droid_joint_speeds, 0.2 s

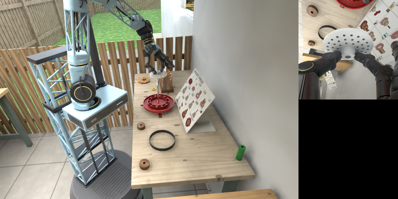R joints -54 6 26 123 -37 63 36, 286 417 348, 47 -18 -86, 43 90 5, 25, tips 0 -26 175, 30 98 175, 0 22 177, -30 98 175. Torso joints 508. Base. Camera 925 -468 829, -53 65 -54, 79 60 -6

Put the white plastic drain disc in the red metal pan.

[0.07, 0.42, 0.58, -0.36, -0.06, 0.40, 0.61, 0.94, 0.000, 0.000, 0.000, 0.000, 0.000, 0.000, 0.000, 0.000, 0.000, 0.000, 0.000, 0.000, 0.001, 0.000, 0.000, 0.00]
